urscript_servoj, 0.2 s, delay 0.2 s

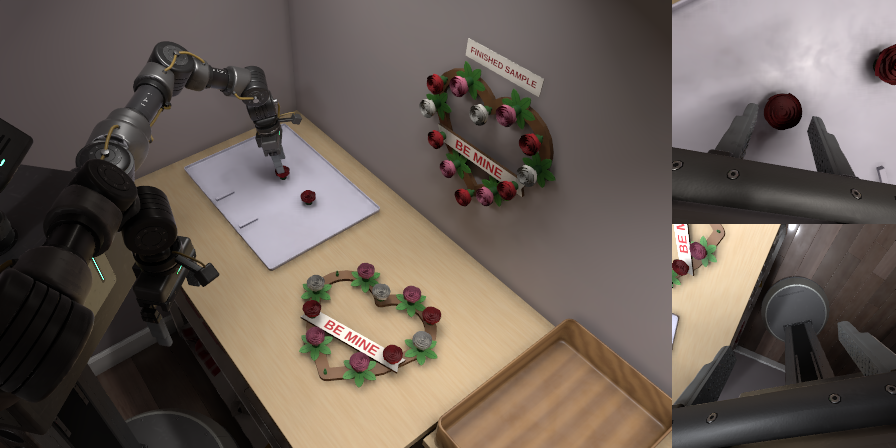R joints 135 0 -87 116 -69 41 -145, 316 22 418, 0 0 -100, 0 -100 0, 110. L joints 73 100 -108 72 -47 15 81, 228 802 66, 17 4 -98, 23 -97 0, 54. Torso joints 774. Base. Camera 700 -454 1190, -16 67 -72, 98 22 -2
servoj([2.3591, 0.0033, -1.5144, 2.0279, -1.1976, 0.7139, -2.5230]) # right
rq_move(0) # right
servoj([1.2782, 1.7435, -1.8844, 1.2529, -0.8261, 0.2621, 1.4130]) # left
rq_move(129) # left
set_torso([0.774])
set_base([0.000, 0.000, 0.0000])

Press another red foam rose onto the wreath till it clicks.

servoj([2.3590, 0.0021, -1.5157, 2.0253, -1.1980, 0.7143, -2.5250]) # right
servoj([1.2714, 1.7229, -1.9251, 1.2371, -0.7801, 0.2745, 1.4323]) # left
set_base([0.000, 0.000, 0.0001])
